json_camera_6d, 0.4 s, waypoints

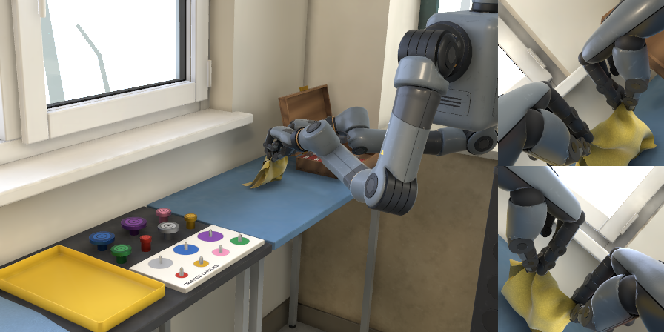R 110 -45 1886, -56 73 40, -79 -61 1, 0, tips 16 39 124, 24 52 125, 6 45 121, -14 43 56. L 71 -29 1820, -40 65 65, 47 75 -46, 0, tips 14 -40 123, 24 -49 125, 6 -52 124, -14 -43 57. Base. Camera 618, 3 -95 -30
{"right": {"position": [0.110, -0.045, 1.886], "rotation": [-0.253, 0.311, -0.916, -0.789, -0.615, 0.009], "gripper": 0.000, "thumb": [0.016, 0.039, 0.124], "index": [0.024, 0.052, 0.125], "middle": [0.006, 0.045, 0.121], "ring": [-0.014, 0.043, 0.056]}, "left": {"position": [0.071, -0.029, 1.820], "rotation": [0.791, -0.121, 0.600, 0.467, 0.752, -0.464], "gripper": 0.000, "thumb": [0.014, -0.040, 0.123], "index": [0.024, -0.049, 0.125], "middle": [0.006, -0.052, 0.124], "ring": [-0.014, -0.043, 0.057]}, "base": [0.000, 0.000, 0.000]}

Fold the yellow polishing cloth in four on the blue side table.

{"right": {"position": [0.150, -0.013, 1.868], "rotation": [-0.252, 0.301, -0.920, -0.809, -0.587, 0.029], "gripper": 0.000, "thumb": [0.019, 0.059, 0.116], "index": [0.023, 0.038, 0.120], "middle": [0.006, 0.043, 0.120], "ring": [-0.014, 0.043, 0.056]}, "left": {"position": [0.112, 0.004, 1.801], "rotation": [0.793, -0.135, 0.595, 0.488, 0.725, -0.486], "gripper": 0.000, "thumb": [0.023, -0.079, 0.101], "index": [0.022, -0.027, 0.113], "middle": [0.006, -0.034, 0.113], "ring": [-0.013, -0.043, 0.057]}, "base": [0.000, 0.000, 0.000]}
